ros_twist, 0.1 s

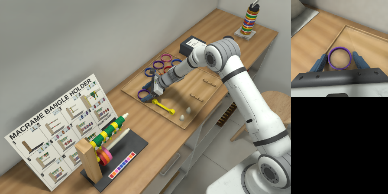R 747 68 21, 43 56 -71, 79 -62 -1, 77. Base. Camera 15 547 1015, 54 -36 -76, -56 -83 0

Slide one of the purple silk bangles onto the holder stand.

twist: {linear: {x: 0.000, y: 0.000, z: 0.000}, angular: {x: 0.00, y: 0.00, z: 0.00}}
gripper: {position: 0.037}
cmd_vel: {linear: {x: 0.000, y: 0.000}, angular: {z: 0.00}}
